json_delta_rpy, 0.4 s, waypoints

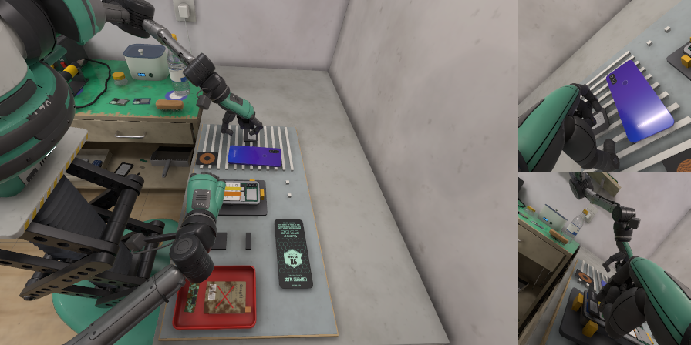R 361 20 63, -1 64 -77, 1 77 64, 0, tips 21 44 80, 17 48 125, 6 44 74, -10 40 66, -22 39 60. L 446 235 55, 0 0 -100, -100 -1 0, 30, tips 16 -16 107, 16 -78 108, 6 -44 74, -10 -40 66, -22 -39 59. Base. Camera 457 -335 538, 6 65 -75, 100 -2 6

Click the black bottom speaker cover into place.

{"right": {"position": {"x": -3.8, "y": 5.4, "z": -2.6}, "rotation": {"roll": 0.1, "pitch": -0.1, "yaw": 0.0}, "thumb": {"thumb_x": 0.6, "thumb_y": 0.2, "thumb_z": 0.3}, "index": {"index_x": 0.0, "index_y": 0.0, "index_z": 0.3}, "middle": {"middle_x": 0.3, "middle_y": -0.1, "middle_z": -0.1}, "ring": {"ring_x": -0.1, "ring_y": 0.2, "ring_z": 0.1}, "little": {"little_x": 0.1, "little_y": -0.2, "little_z": 0.2}}, "left": {"position": {"x": 29.3, "y": 58.2, "z": -16.6}, "rotation": {"roll": -0.5, "pitch": 0.2, "yaw": 0.0}, "thumb": {"thumb_x": -0.2, "thumb_y": -0.3, "thumb_z": -0.2}, "index": {"index_x": -0.3, "index_y": 0.1, "index_z": 0.0}, "middle": {"middle_x": 0.0, "middle_y": 0.1, "middle_z": -0.6}, "ring": {"ring_x": 0.0, "ring_y": 0.1, "ring_z": -0.3}, "little": {"little_x": 0.3, "little_y": 0.0, "little_z": 0.0}}, "base": {"forward": 0.1, "left": 0.1, "turn_left": 0.0}}
